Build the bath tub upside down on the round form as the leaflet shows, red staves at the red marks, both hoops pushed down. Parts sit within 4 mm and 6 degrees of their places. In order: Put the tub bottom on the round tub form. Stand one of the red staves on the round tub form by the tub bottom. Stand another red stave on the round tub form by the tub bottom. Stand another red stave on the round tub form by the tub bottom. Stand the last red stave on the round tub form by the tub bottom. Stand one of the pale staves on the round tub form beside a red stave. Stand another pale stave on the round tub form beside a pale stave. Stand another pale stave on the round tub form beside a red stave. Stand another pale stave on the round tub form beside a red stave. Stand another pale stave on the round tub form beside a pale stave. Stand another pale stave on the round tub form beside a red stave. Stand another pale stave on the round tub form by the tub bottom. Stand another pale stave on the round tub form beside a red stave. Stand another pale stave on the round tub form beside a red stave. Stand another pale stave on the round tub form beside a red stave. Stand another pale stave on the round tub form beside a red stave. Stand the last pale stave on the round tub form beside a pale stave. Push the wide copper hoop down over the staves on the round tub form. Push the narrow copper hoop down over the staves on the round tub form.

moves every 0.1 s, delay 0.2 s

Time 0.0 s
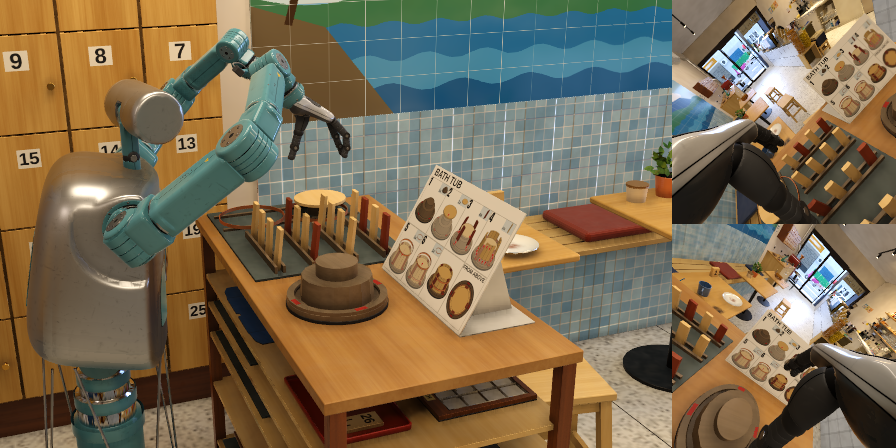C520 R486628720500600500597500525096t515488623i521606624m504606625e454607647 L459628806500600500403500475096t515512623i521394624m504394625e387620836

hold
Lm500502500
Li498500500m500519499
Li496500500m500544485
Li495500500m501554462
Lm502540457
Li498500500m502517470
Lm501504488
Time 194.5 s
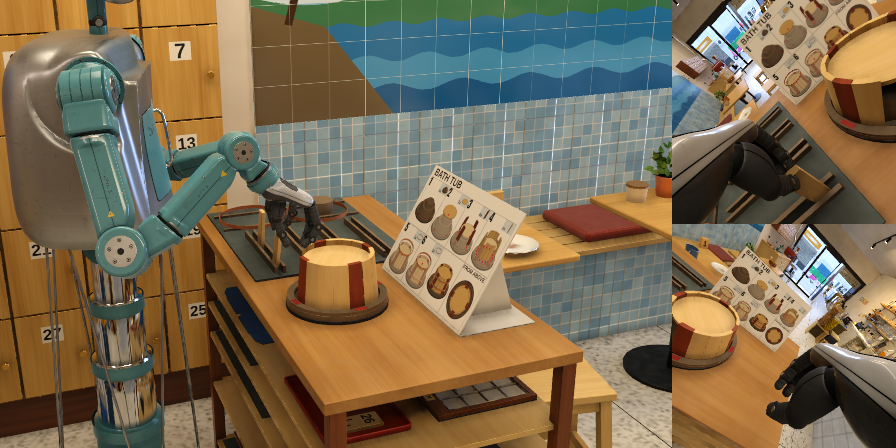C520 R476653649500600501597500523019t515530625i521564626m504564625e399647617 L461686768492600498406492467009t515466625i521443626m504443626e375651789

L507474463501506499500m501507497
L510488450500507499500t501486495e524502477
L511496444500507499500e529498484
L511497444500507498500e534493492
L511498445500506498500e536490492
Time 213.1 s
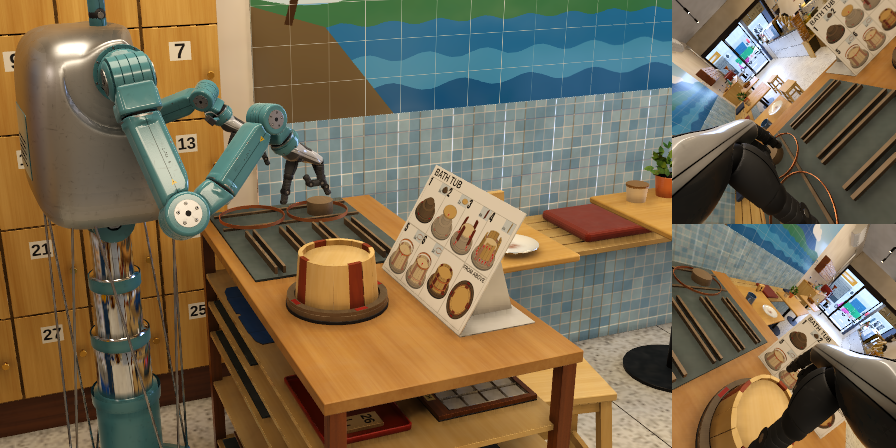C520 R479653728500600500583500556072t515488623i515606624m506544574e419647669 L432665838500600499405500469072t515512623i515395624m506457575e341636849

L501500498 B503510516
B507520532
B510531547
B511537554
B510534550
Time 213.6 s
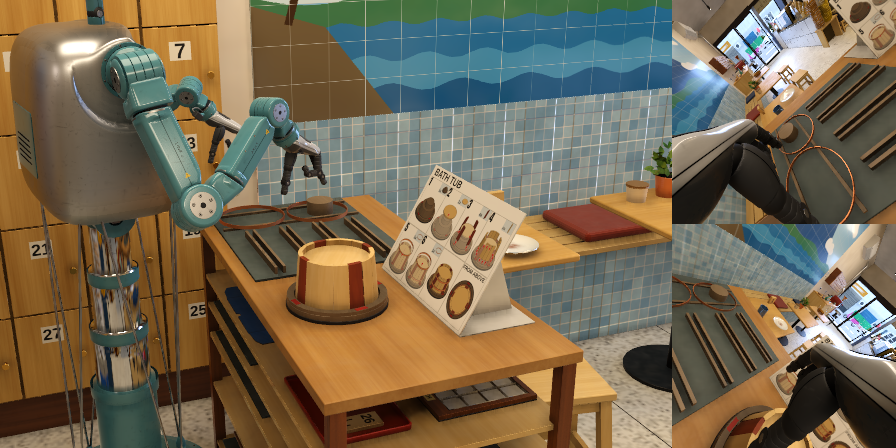C520 R478654746500600501577499564072t515488623i515606624m506544574e423647685 L420664852500600500408500460072t515512623i515395624m506457575e328636856

B507525537
B503511517
hold
hold
hold
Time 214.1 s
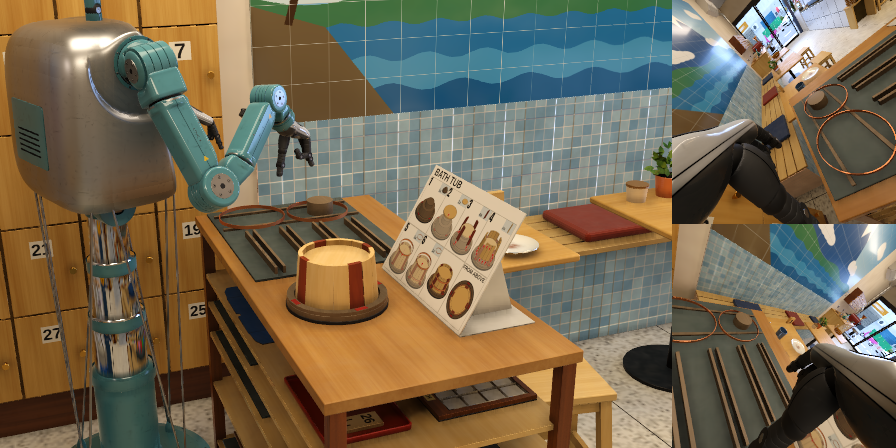C520 R471653782500600500566500575072t515488623i515606624m506544574e428646711 L398665878501600499416500447072t515512623i515395624m506457575e307636865

hold
hold
hold
hold
R500501500 L500501500
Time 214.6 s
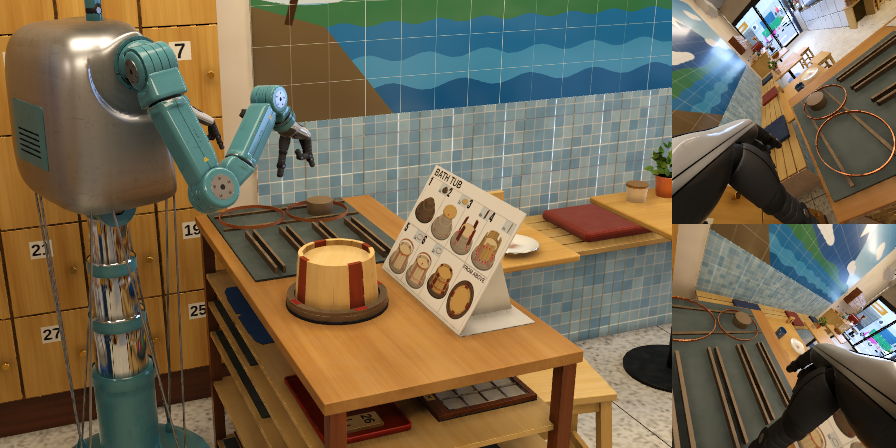C520 R472653781500600501566500575072t515488623i515606624m506544574e428647710 L399665877500600500415500447072t515512623i515395624m506457575e308636865

R500507501e503504496 L500507501e501509498
R500515500e506511493 L500515500e501519497
R500522499e506517492 L500522499e501525496
R500527500e504518492 L500527500e500527495
R500526501e503519493 L500526500e500526496
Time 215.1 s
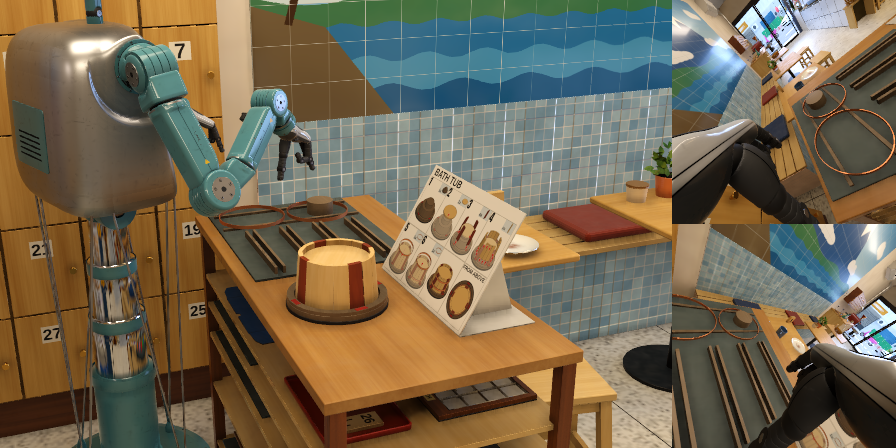C520 R472657781500600500566500575072t515488623i515606624m506544574e429649709 L399668876500600500415500447072t515512623i515395624m506457575e308640864

R500523500e504518495 L500523500e501524498
R500520500e505518496 L500520500e501523499
R500521500e505518496 L500521500e501524498
R500520500e506517495 L500520500e502524498
R500515500e509516496 L500516500e503523500
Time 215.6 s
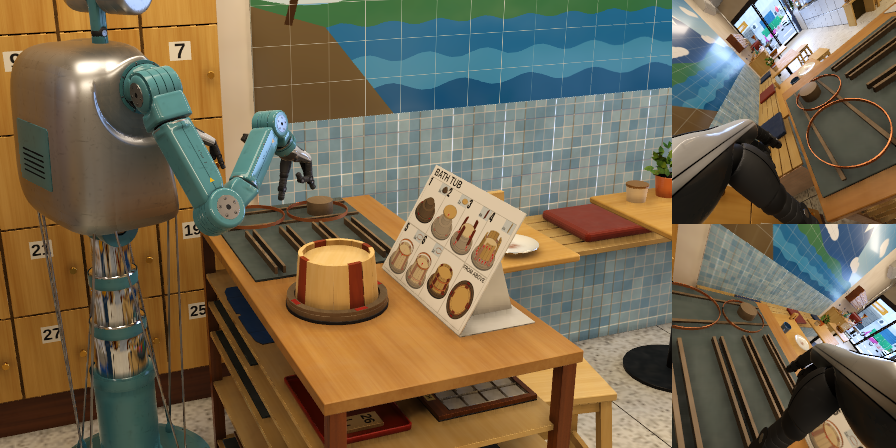C520 R472670781500600501566500575072t515488623i515606624m506544574e431659705 L399681876500600500415500447072t515512623i515395624m506457575e308653862

R500507500e509509497 Le503516500
hold
hold
hold
hold
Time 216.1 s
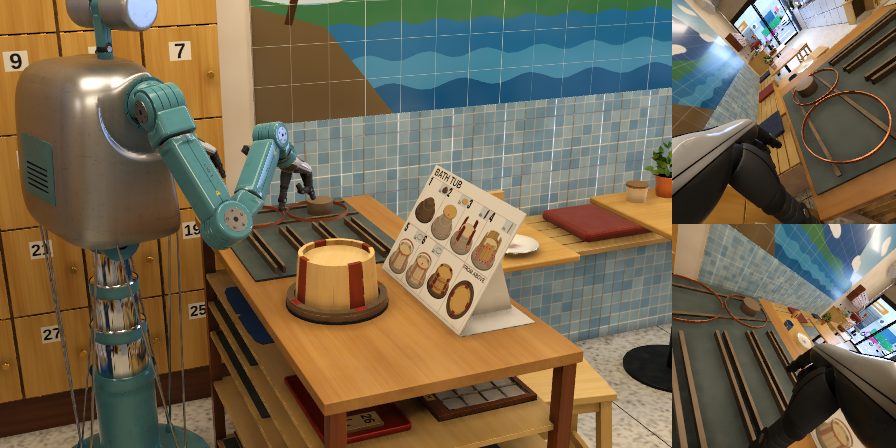C520 R472676781500600501566500575072t515488623i515606624m506544574e435665704 L399687877500600500415500447072t515512623i515395624m506457575e310663862

R498503508501501501500t500506501i500499500 L503502501499499499500t500494501i500501500
R494506518502501502500t500508501i500496501 L505503502497499498500t500492501i500504501
R489509531503502504500i500496501 L508504504496498497500i500504501
R486512540504503505500t500503501i500494502 L511504505495497496500t500497501i500505502
R485514546505503505500i500495501 L513505505494497496500t500494501i500509502m500500498
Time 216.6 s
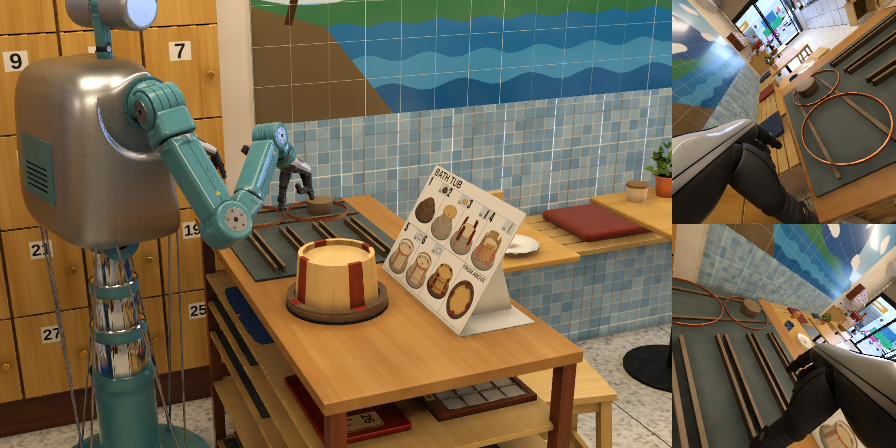C520 R471677784498600502567499574065t516493624i515604624m506544574e434666706 L400688877502600498416500446065t515507624i516397624m506457575e310663862

R484514547506503505500 L513505505494497496500t500499500i500504500m500500499
R484514547506503505500 L513505505494497495500
R484514547506503505500 L513505505494497495500m500500501
R483514548507504505500e492503529 L513506505494497495500
R483514548507504505500e498499525 L513506506494496494500
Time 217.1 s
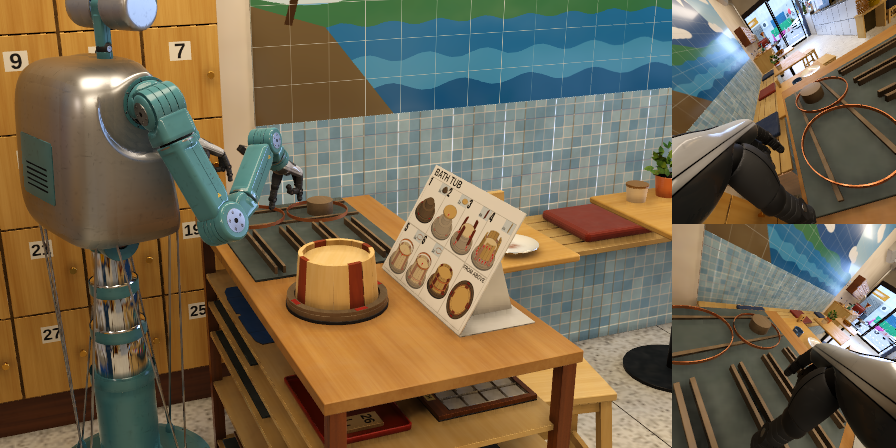C520 R462684808489599511571500570059t516496625i515597626m506544574e430671725 L407690879509599488419500442057t515502625i516404626m506457573e314664860

R484517546506503505500e505496521 L512508506494496494500
R485520544506503504500e510493518 L512512505495497495500
R488529538506503504500e513492511 L510522504496498496500
R490536529505502503500e512493507 L508530503496498497500
R494536516503501502500e505497503 L505532501
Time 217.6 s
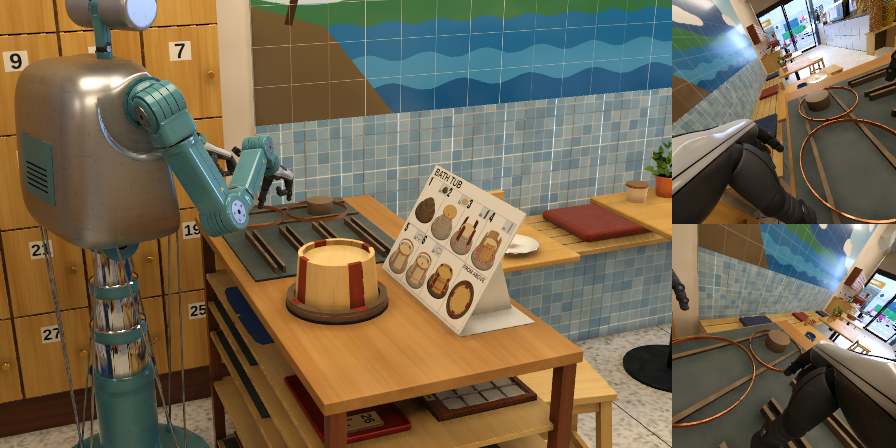C520 R453693833481596522575500566059t516496625i515597626m506544574e430670738 L414694881519596478423501437058t515503624i516403625m506457574e318666858

R498529506 L502527500499499499500
R500517501 L500516500
R500508500 L500507500
hold
L500500500
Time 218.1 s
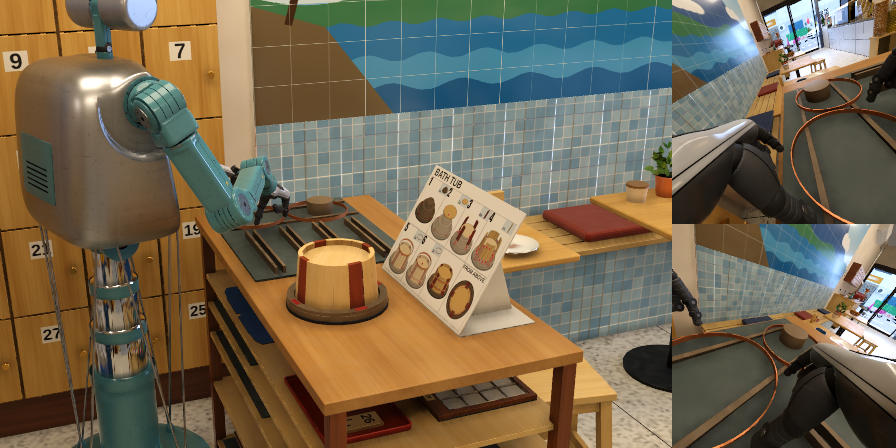C520 R450708842479594526576499565059t516496625i515597626m506544574e432669741 L417708882523594474424501435058t515503624i516403625m506457574e319669854

hold
hold
R500507500500501500500t500501500i500498500 L500507499t500497500i500504500
R499513501t500507500i500492500 L501513498t500491500i500509500
R497513503t500510500i500489500 L503513497t500488500i500512500
R496508505501500500500t500510500i500490500 L504509496t500497500i500503500
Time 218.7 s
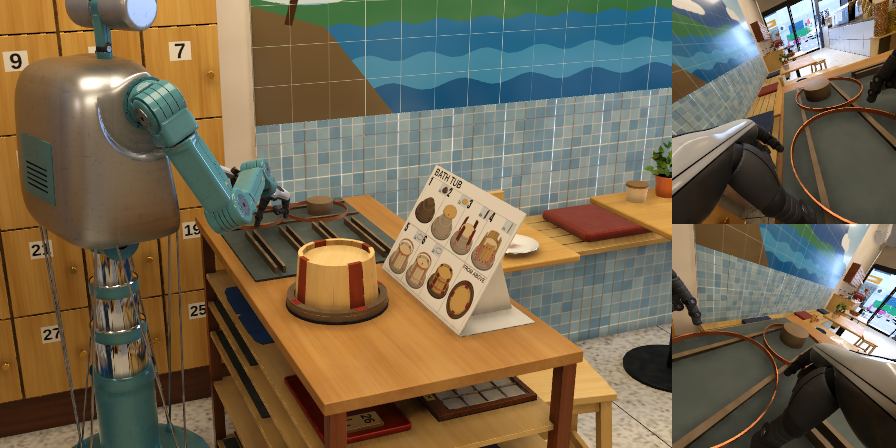C520 R451708842479594527576499564059t516496625i515597626m506544574e431669741 L417708882523594475424501435058t515503624i516403625m506457574e319669854

R497505503t500508500i500496500 L503505497t500493500i500507500m500500497
R499502501t500502500i500497500 L501502498501500500500t500496500i500503500m500499500
Rt500502500 Lt500497500i500504500
Lt501493500i500508500m500500498
Lt501492500i501509500
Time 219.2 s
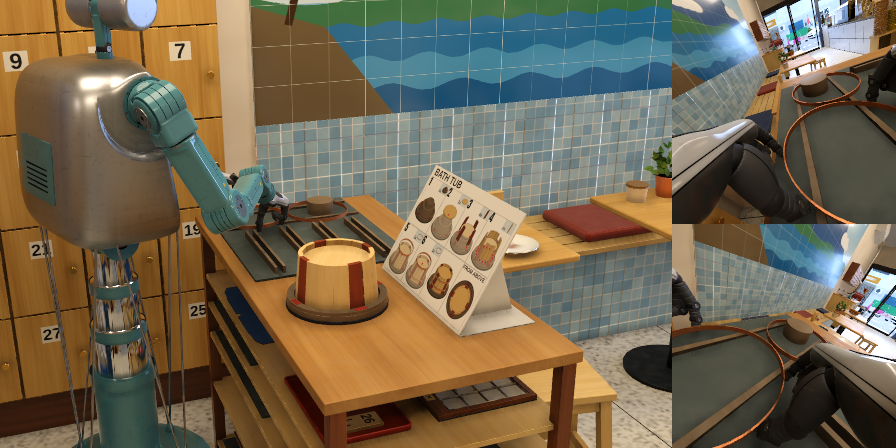C520 R450713843479594527577498564043t515507625i515586626m506544574e430669742 L418713881523594475424501435041t514492624i515415625m506456573e320670852

Li501509500m500500497
Rt501503500 Lt502494500i501506500m500500497
Lt502496500i501503500m500500497
Rt501499500i500499500 Lt502498500i501501500m500500497
Rt502503500i501495500m500500499 Lt502499500i501500500
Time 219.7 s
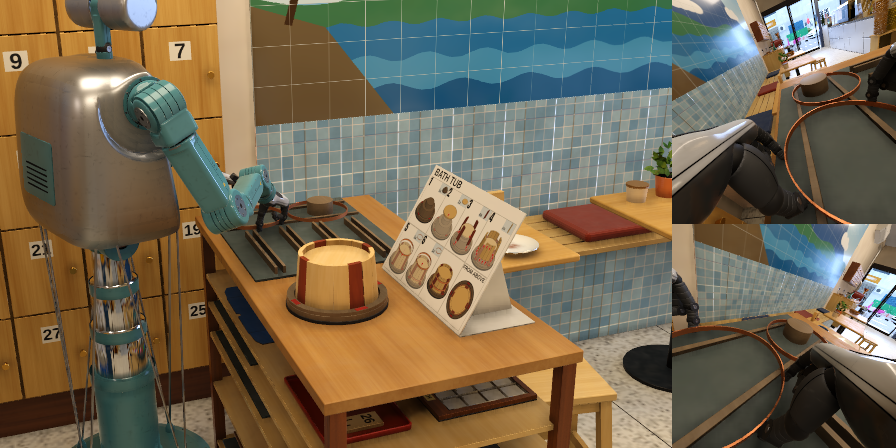C520 R449713844479594527577499564043t514507625i515586626m506544574e430669742 L418713881523594476424501435035t513488624i515420625m506456570e320670852

Rt502507500i501492500m500500497 Lt502500500m500500501
Ri501492500 Li500499500
R499500501t502508500i501492500m500500497 L501499499t502501500m500500503
R499495501t502509500i501493500m500500497 L501495499
R499488501t502509500m500500497 L501488499m500500502
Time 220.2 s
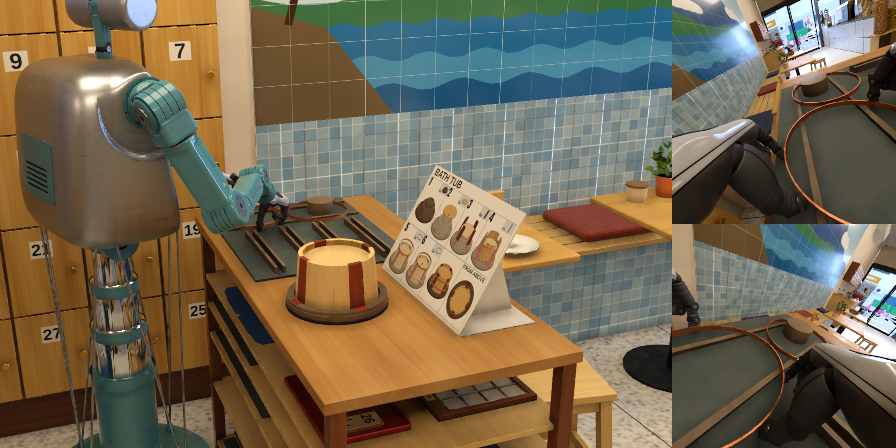C520 R450713843479594527577499564040t514508624i515582626m506544571e430669742 L418713881523594476424501435035t513488624i515419625m506456569e320670852

R499479501i501497500m500500497 L501479499m500500502
R499471501t502503500i501499500m500500497e509495501 L501471499
R500463502t502501500i500500499e519490502 L501464499i501500500
R500459503500499501500t502500500i500501500m500500501e522487504 L501459499499499500500
R502456504500497501500i500501500e520486507 L501456498499498500500m500500501
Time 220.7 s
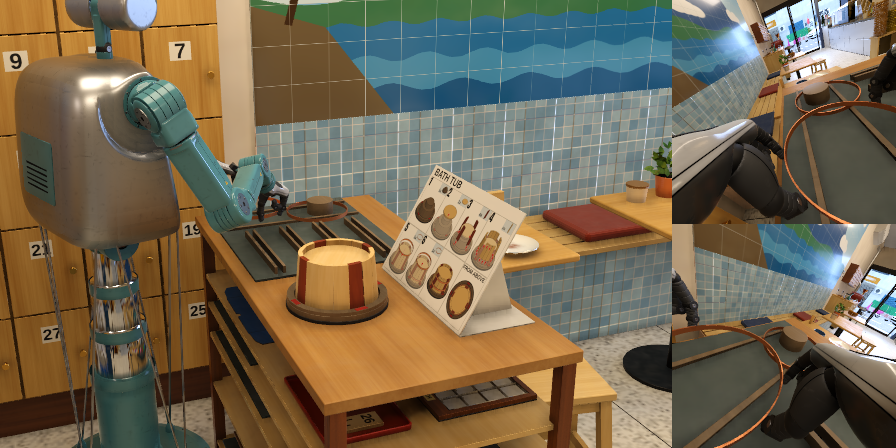C520 R450704843479594527577498564033t513513624i515580626m506544567e432668742 L418704881523594476424501435037t513489624i514418625m506456572e320669854

R503455505500496501500t502499500m500500503 L501455498500497500500
R505458506500495500500i500501500m500500503 L500459498500496500500
R505465506500495500500 L500466498500495499500
R503478504m500500502 L501479498
R501491502 L501490499499499500500
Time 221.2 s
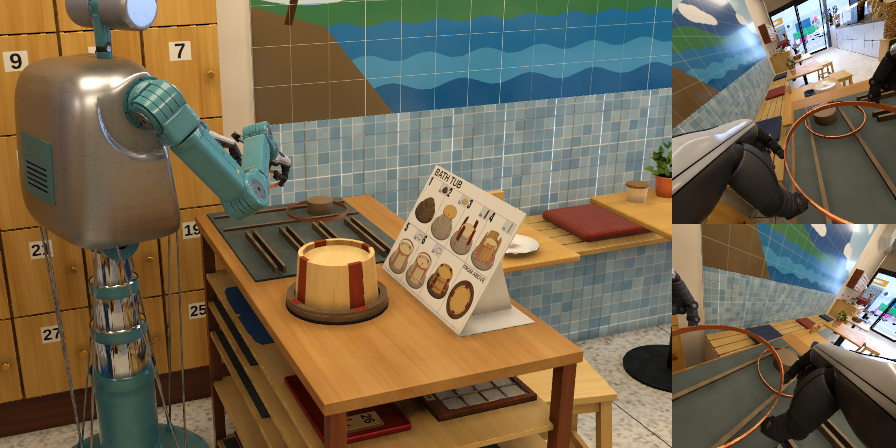C520 R452682845477594526573499568036t513512624i514581625m506544570e441662746 L418682881524594477428501431037t514489624i515417625m506456573e322666859

Rm500500501
Rm500500501
R499498501501499500500
Ri501501500m500500501
hold
B500499499
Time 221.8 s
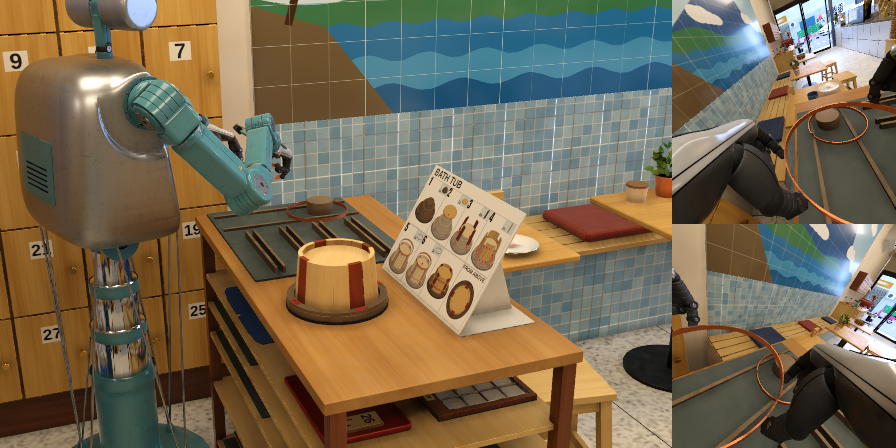C520 R452679846477594525572499570036t513512624i514582625m506544572e443659747 L418678881525594477429501429037t514489624i515417625m506456573e324665860

Rt502500500 B499495490
B497489474
B494481457
B492476445
B491474440
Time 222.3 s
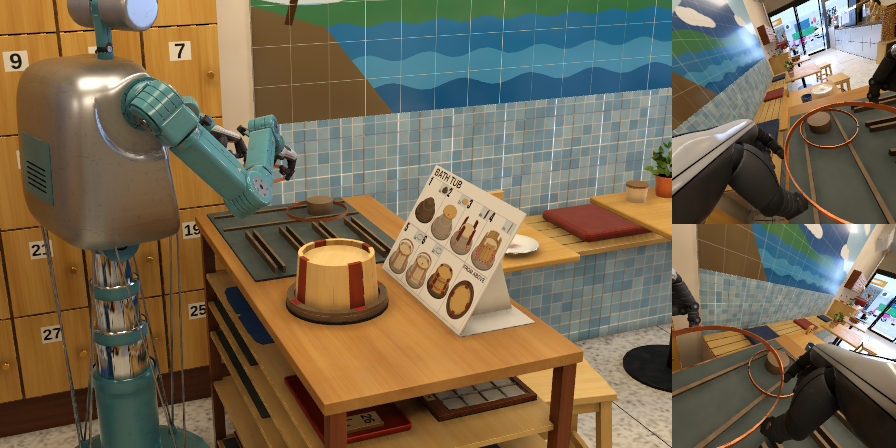C520 R458678838478594527575499566037t513512624i515583625m506544573e444659742 L425679874524594475426501433037t514489624i515418625m506456573e329665859

B492475442
B494478451
B496484465
R499500502 B498493482
B499496490
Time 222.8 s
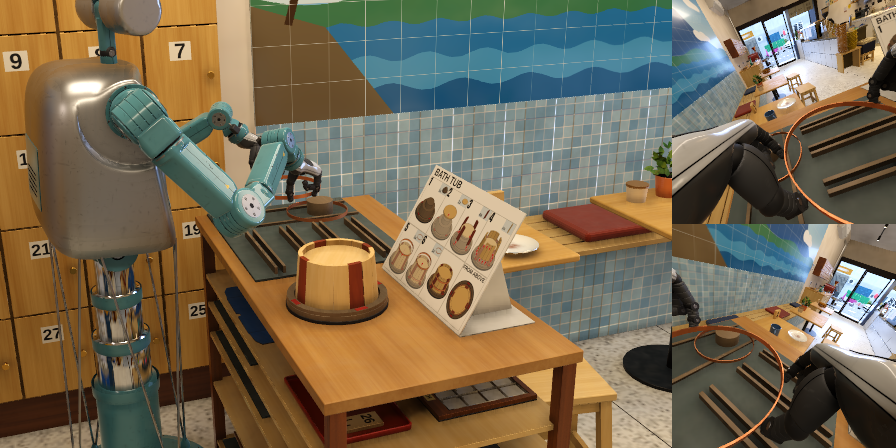C520 R475678800484594531587499549037t513511624i515583625m506544572e441659710 L451678843518594471413501450037t514489624i515418625m506456573e354665848

B500491481
B500483463
B499476447
B499472440
B499471440
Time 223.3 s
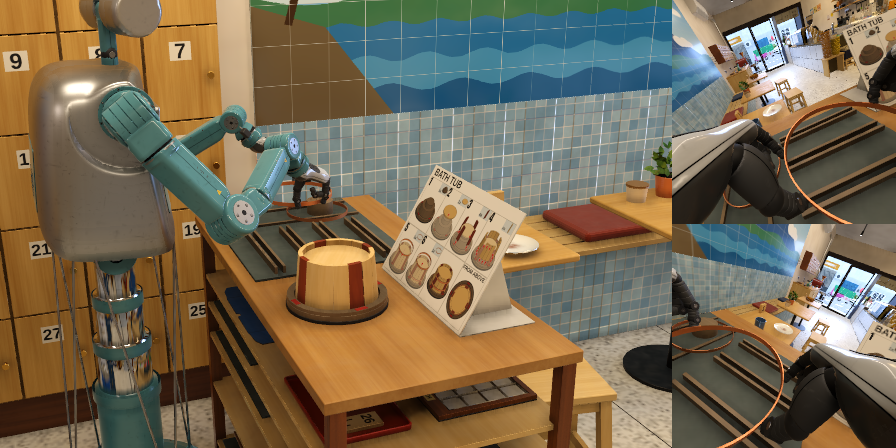C520 R482679783487594532592499540037t513511624i515583625m506544573e439659697 L462678828515594469409501459037t514489624i515418625m506456573e364665843

B499474446
B500481458
B500489475
B500495489
B502494486
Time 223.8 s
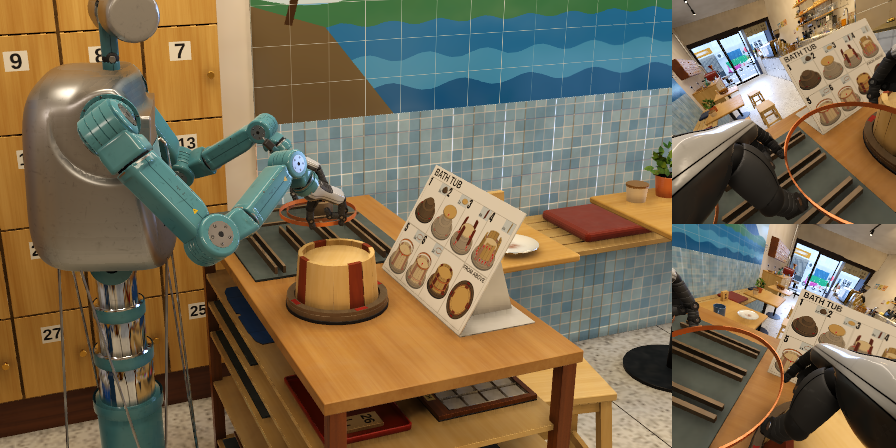C520 R491679744494594534598499521037t513511624i515583625m506544573e431659667 L480678792508594467403501478037t514489624i515418625m506456573e389665826

B504486470
B506478453
B507473442
B507471440
B506474445
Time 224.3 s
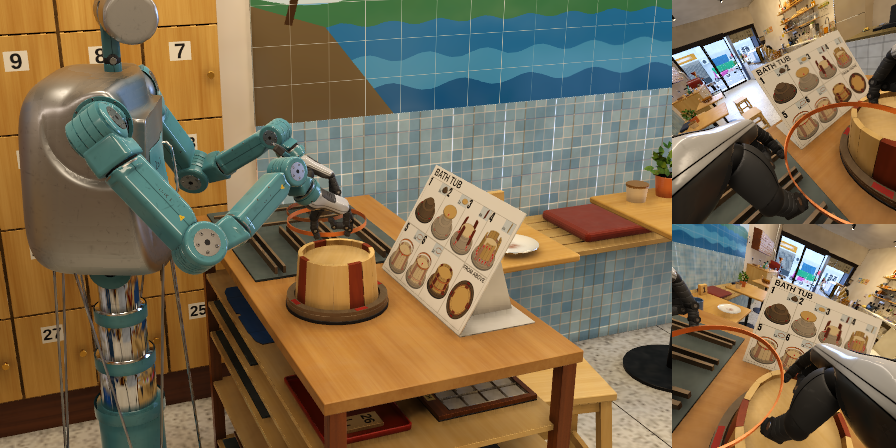C520 R495679723498594534600499510037t513511624i515583625m506544573e427659655 L489678772505594466401501489037t514489624i515418625m506456573e400665816

B505479456
B504487473
hold
hold
hold
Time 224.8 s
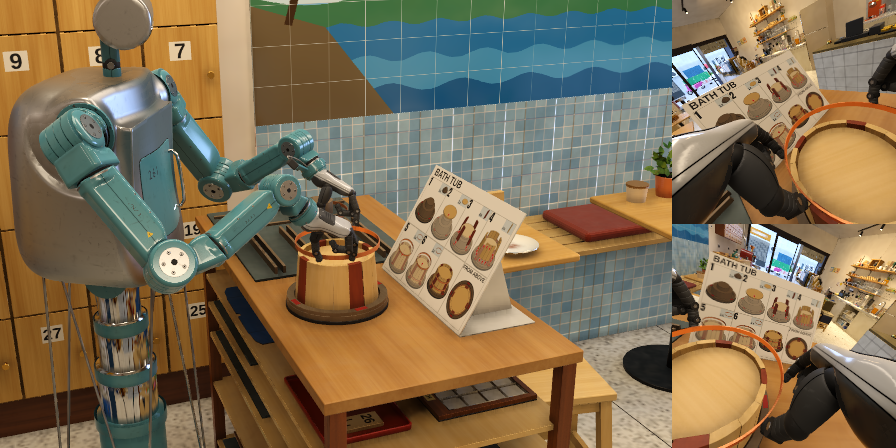C520 R496679690504594535600499493037t513511624i515583625m506544573e416659632 L498678739499594466400501505037t514489624i515418625m506456573e420665796

hold
hold
hold
hold
R498504505499500499500 L499506505499500499500
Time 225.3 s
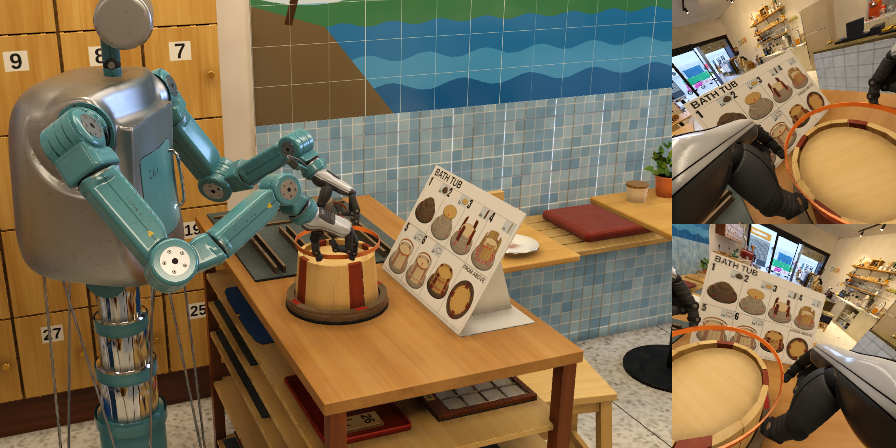C520 R496679691503594534600499494037t513511624i515583625m506544573e416659632 L498678740499594466400501505037t514489624i515418625m506456573e420665796

R497507508498500499500 L498511508498500499500
R498506507 L498509506
R499504503t502500500 L499504502
hold
hold
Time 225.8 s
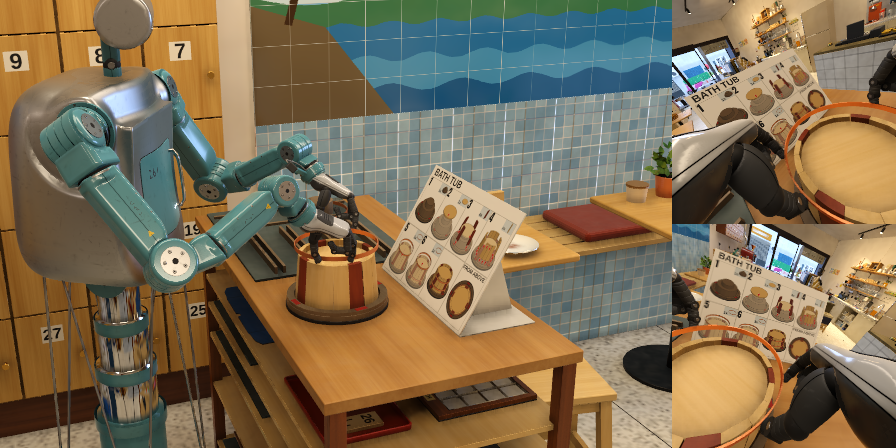C520 R495681694504594532600498494037t513511624i515583625m506544573e416660633 L498681743500593464400502505037t514489624i515418625m506456573e417666798

L500500500
hold
hold
R500503500 L501504499
R500507500500501501500 L501507499500501501500
R500509500 L501509499
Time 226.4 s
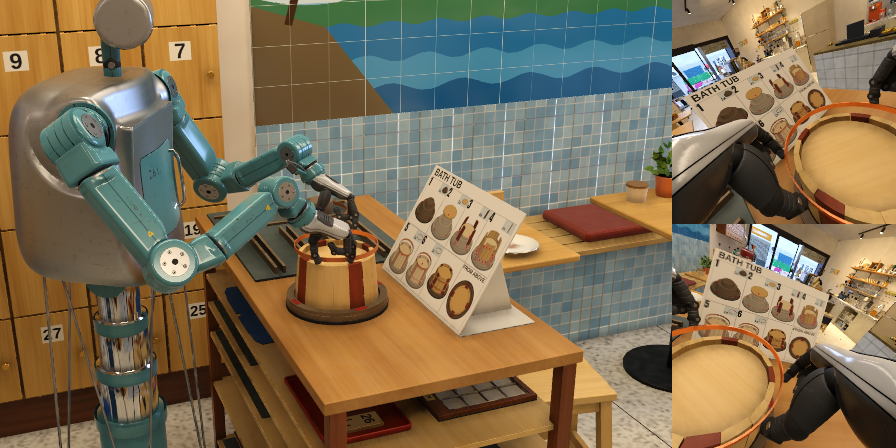C520 R495681694504594533600498494037t514511624i515583625m506544573e416660633 L498682743500593464400502505037t514489624i515418625m506456573e416666798

R501510500 L501510499
R500515500 L500515499
R500519500 L499520499
R500522501 L499523499
R500524501 L500524499
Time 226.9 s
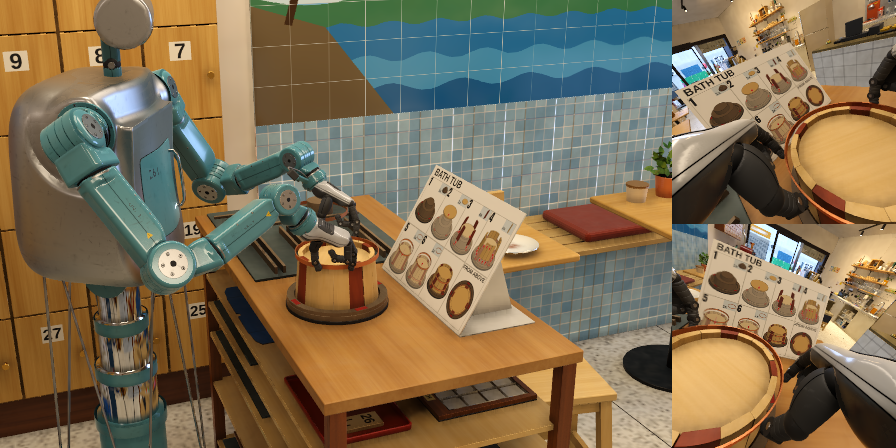C520 R495687693504594533600499493037t514511624i515583625m506544573e414662634 L498687743499593464400501506037t514489624i515418625m506456573e415667797

R500524500 L500524500
R499524501 L500524500
R499521501 L500521500
R500517500 L499517499
R500513500 L499513499
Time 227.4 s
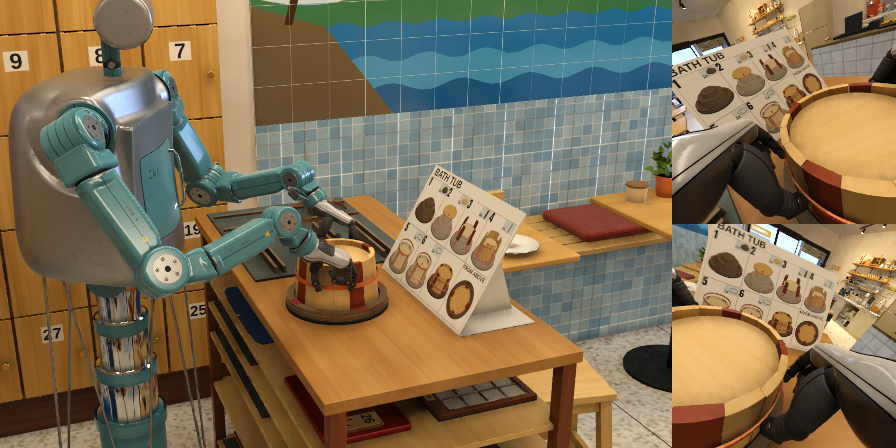C520 R495699693504594533600499493038t514511624i515583625m506544573e411664635 L498700743499593464400501506037t514489624i515418625m506456573e411669796

R500509500 L500509499
R500505501 L500505500
R500503501 L500503499
hold
hold
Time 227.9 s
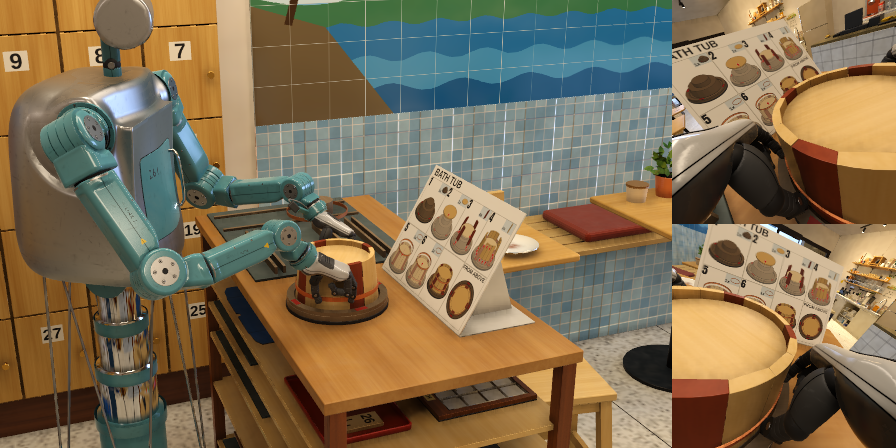C520 R495705693504594533600499493038t514511624i515583625m506544573e409666636 L498706743499593464400501506037t514489624i515418625m506456573e410670795

L500500500
hold
R500500500 Lt501500500
R500500496t502497501i500503501m500500501 L500500504t501504501i500496501
R500498492t502490501i500509501 L501498508t501510501i500490501m500500501
R500493489t501487500i500513500m500500502 L501493511t501513500i500487500
R499486489t500489499m500500501 L501485511t500510499i500490499m500500501
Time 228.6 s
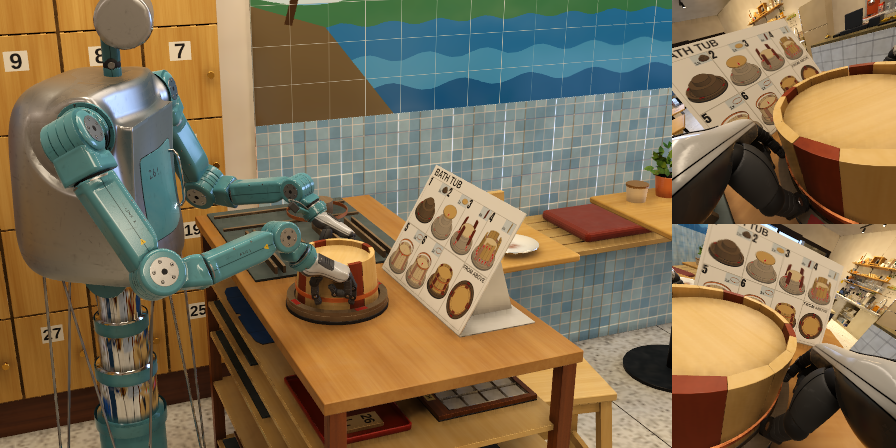C520 R495706692504594533600498493041t515509625i515585626m506544573e409666636 L498706743499593464400501506041t515491625i515415626m506456573e410670796

R500472492e506493488 L501472508t500506499
R500461494 L500460505
R499456494 L499455502
R496456491 L498455498
R490460481 L494459487
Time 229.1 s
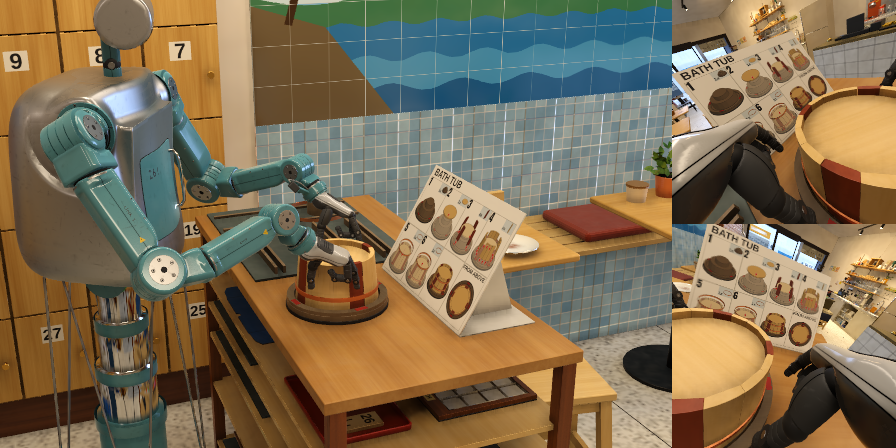C520 R495692688504594533600498493059t515496624i515597626m506544574e411663630 L498693747499593464400501506059t515504624i515403625m506456574e412667800

R483467470 L489466475
R477476462 L485476465
R475484459 L484483461
R479490466 L486489467
R486494476 L490493477
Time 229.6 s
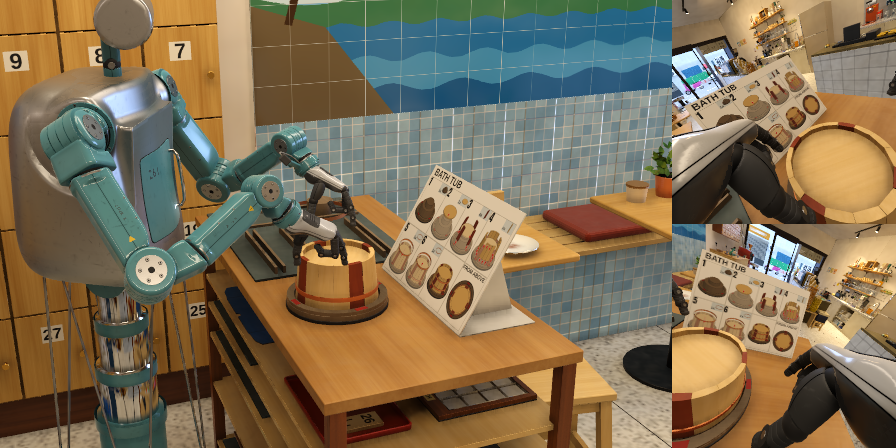C520 R486674674504594533600498493059t515496624i515597626m506544574e409659619 L493675736499593464400501506060t515504624i515403625m506456574e419666797

R493497488 L495497489
R498499496
hold
hold
B499504505
B497514518
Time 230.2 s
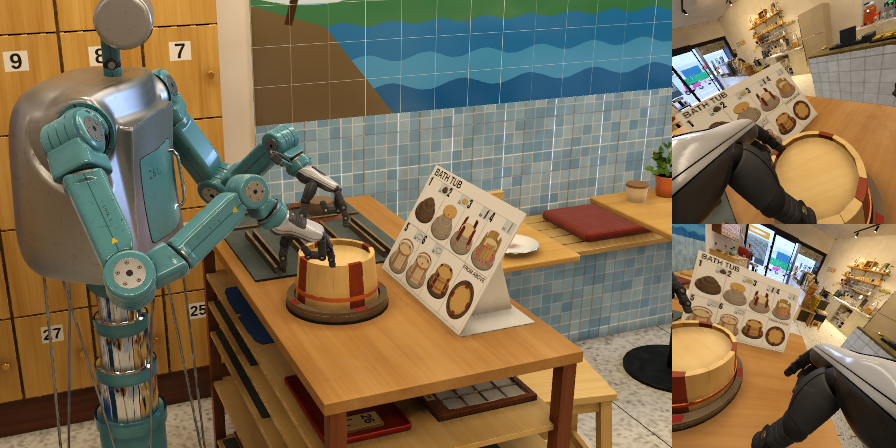C520 R481672665504594533600498493059t515496624i515597626m506544574e402658610 L489672728499593464400501506060t515504624i515403625m506456574e421667790

B494527536
B492539551
B490545558
L500500501 B489545559
B491539552
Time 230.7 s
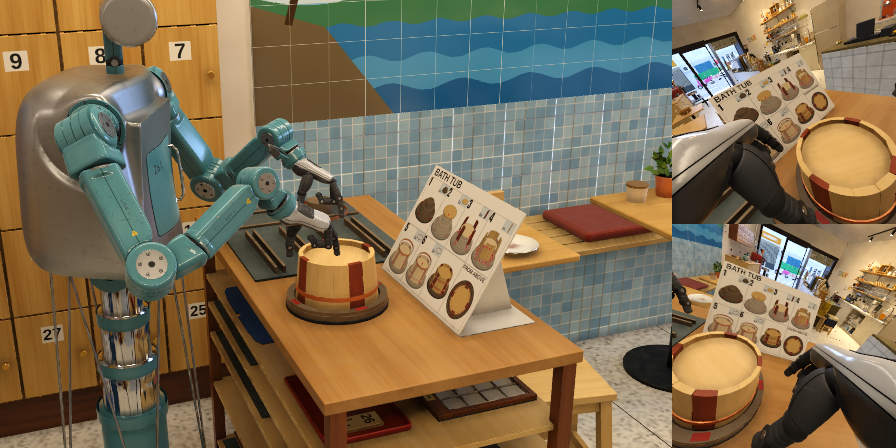C520 R484672682501594533600499501059t515496624i515597626m506544574e411658625 L487672745502594465400501498060t515504624i515403625m506456574e412667806

B493529539
B496516522
B499508511
B502512517
B503526534
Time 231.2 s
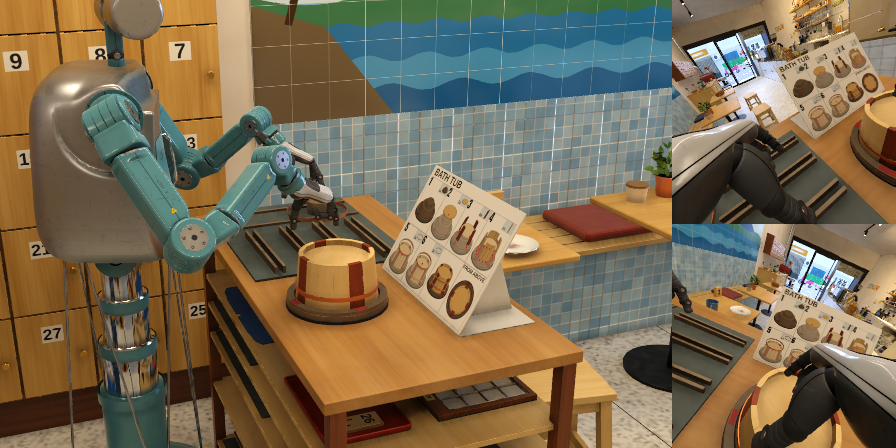C520 R484672728495595532598499520059t515496624i515597626m506544574e423658653 L475672790509593465402501479060t515504624i515403625m506456574e393667831

B502539550
R499499506499500500500 L499501506499500500500 B502546559
B502547560
B502543554
B502533542
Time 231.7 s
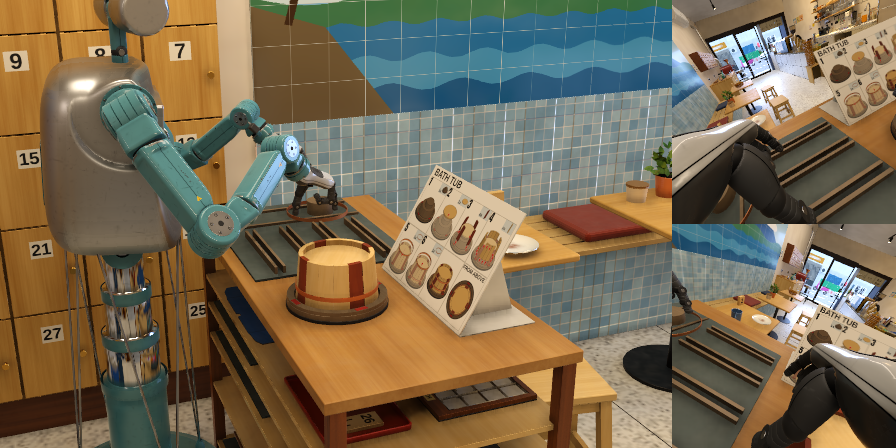C520 R483672761490595531594499534059t515496624i515597626m506544574e433658678 L466672821513593467406501465060t515504624i515403625m506456574e378667850

B501519525
R500500497 B501508512
B504509515
B508521530
B512535547
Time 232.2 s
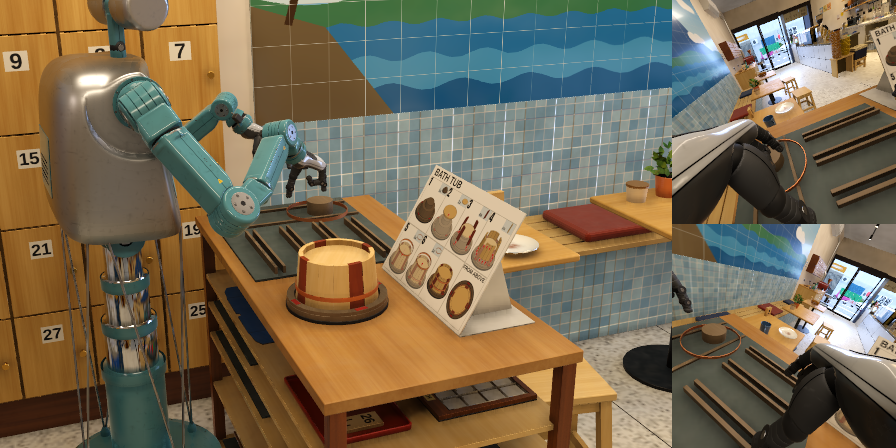C520 R478672792486595529589499546059t515496624i515597626m506544574e440658704 L452672850518593469412501452060t515504624i515403625m506456574e361667866

B515544558
R499500502 B516546561
B515542557
B512533546
B508522531
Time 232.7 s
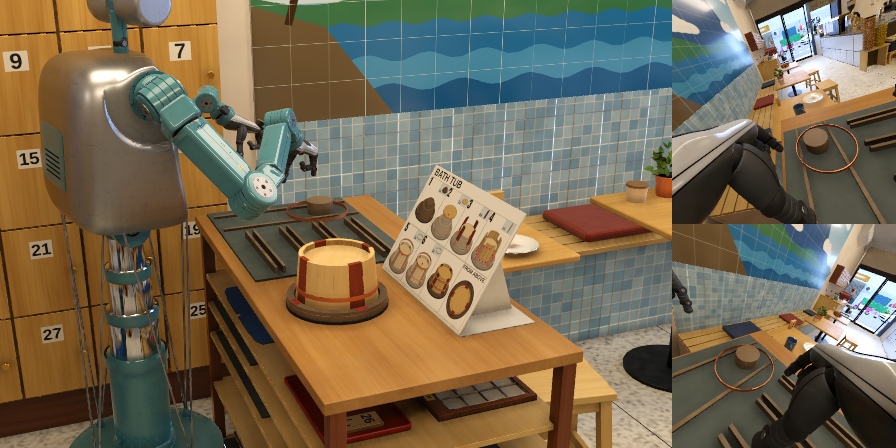C520 R472672828482595527580499560059t515496624i515597626m506544574e448658739 L437672880522593472421501439060t515504624i515403625m506456574e342667885

B503509513
hold
hold
hold
hold
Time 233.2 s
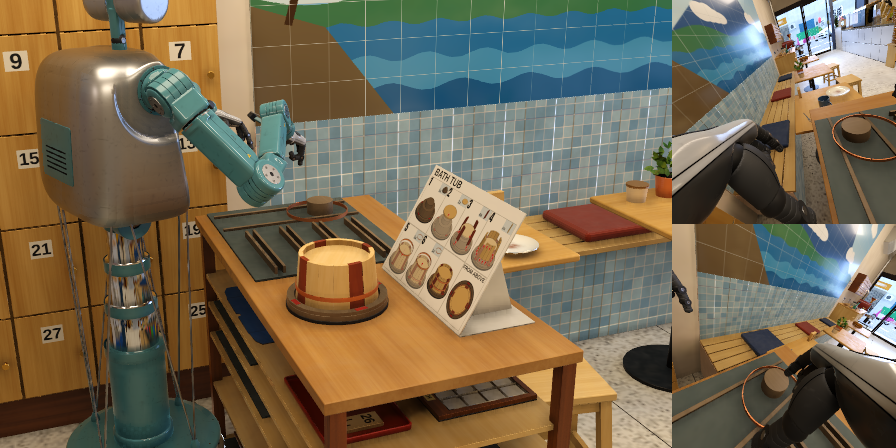C520 R463672855479595524572499569059t515496624i515597626m506544574e450658759 L422672903526593475428501430060t515504624i515403625m506456574e330667894

hold
hold
hold
hold
R508505501500499500500 L508505498500499500500
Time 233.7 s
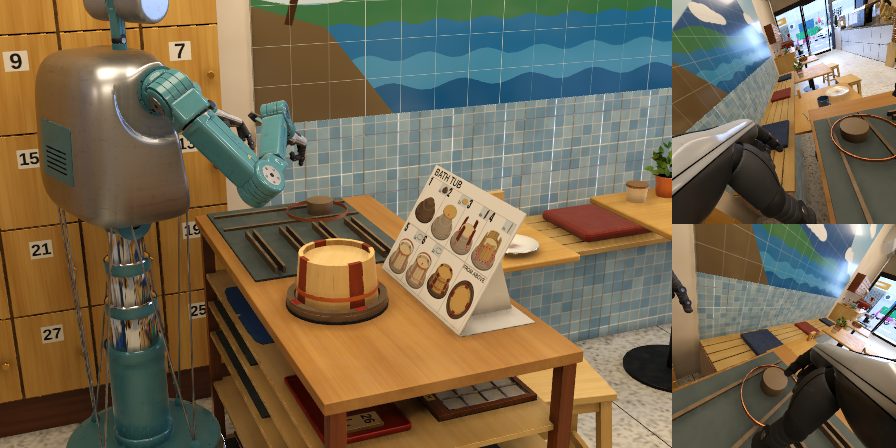C520 R463672854478595525573499569059t515496624i515597626m506544574e450658759 L422672902526593475428501430060t515504624i515403625m506456574e331667893

R518510502500498500500 L519510494500498500500
R531516504500497500500 L532516489500497500500
R540521506501496501500 L541521487501496500500
R545524506501495501500 L546524485501495500500e531494494
R546525506501495500500 L547525484501495500500e531487505
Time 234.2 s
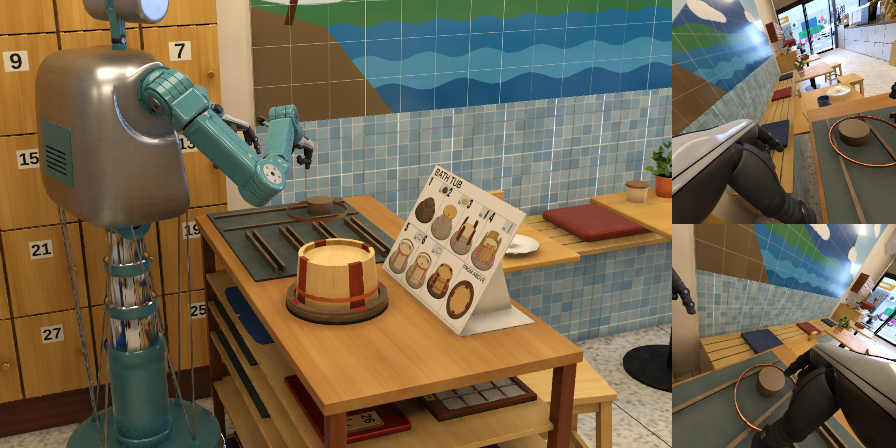C520 R470676855478595524571499571059t515496624i515597626m506544574e452656759 L430676900526593475430501428060t515504624i515403625m506456574e336667890

R545527507501496500500 L546527486501495500500e532484506
R543530507501496500500 L544530487500495500500e533488494
R537537505501496499500 L538536489500496500500e529494484
R528542504501497499500 L529542490501497499500e522498480
R516539502 L517539494501498499500
